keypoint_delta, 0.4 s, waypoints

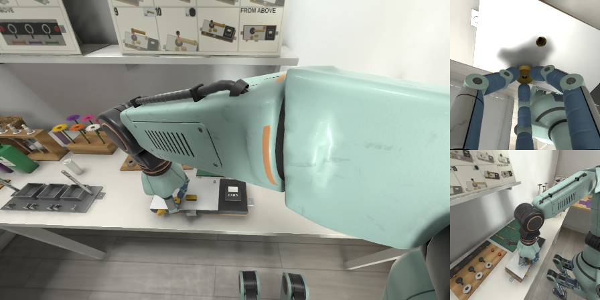R -140 393 197, 0 100 0, 98 0 -18, 17, tips 0 -16 147, 15 7 147, -15 7 147. Base. Head 3 45. Camera 468, 0 71 70, 100 0 0

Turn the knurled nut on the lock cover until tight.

R500493500505500503495500497t500501500i498500500m502500500 B500500500
